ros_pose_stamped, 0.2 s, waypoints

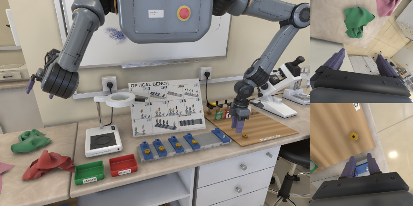R -17 -375 76, 0 0 -100, -100 9 0, 36. L 191 592 257, 0 57 -82, -48 72 50, 94. Base. Camera -766 142 562, 91 -13 -39, -14 -99 -2
right_pose: {position: {x: -0.0166, y: -0.3754, z: 0.0757}, orientation: {x: -0.675, y: 0.738, z: 0.000, w: 0.001}}
right_gripper: {position: 0.0361}
left_pose: {position: {x: 0.1908, y: 0.5917, z: 0.2567}, orientation: {x: -0.235, y: 0.925, z: 0.288, w: 0.073}}
left_gripper: {position: 0.0940}
base: {forward: 0.0000, left: 0.0000, turn_left: 0.000}

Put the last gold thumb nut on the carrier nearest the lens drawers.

right_pose: {position: {x: -0.0141, y: -0.3941, z: 0.0752}, orientation: {x: -0.793, y: 0.610, z: 0.000, w: 0.001}}
left_pose: {position: {x: 0.1908, y: 0.5918, z: 0.2568}, orientation: {x: -0.235, y: 0.925, z: 0.288, w: 0.073}}
base: {forward: -0.0001, left: 0.0001, turn_left: 0.000}
